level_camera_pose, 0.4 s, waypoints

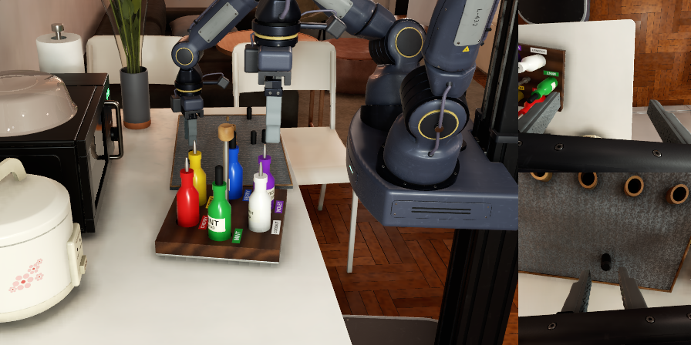R -162 653 1519, 0 100 0, 30 0 -95, 34. L 30 364 925, 0 100 0, -3 0 -100, 110. Base. Camera 1474, 1 44 90, 100 -2 0
R460663630500600500530500405034 L507591481500600500497500400110 B500500500

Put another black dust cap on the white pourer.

R460665629
